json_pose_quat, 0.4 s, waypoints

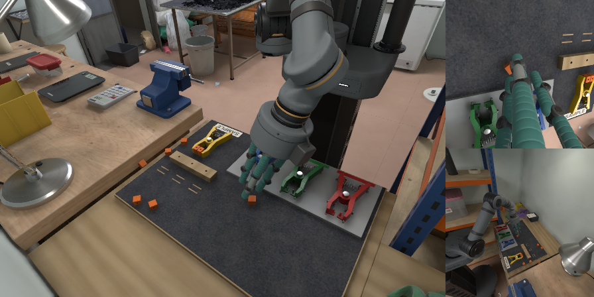R 559 49 72, 16 -29 -94, 64 -70 32, 33. Base. Camera 902 260 529, -59 -48 -65, -59 81 -7
{"arm": {"position": [0.559, 0.049, 0.072], "rotation": [0.166, 0.920, 0.353, 0.023], "gripper": 0.033}, "base": [0.000, 0.000, 0.000]}

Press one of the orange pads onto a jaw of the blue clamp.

{"arm": {"position": [0.560, 0.050, 0.070], "rotation": [0.042, 0.781, 0.624, -0.007]}}
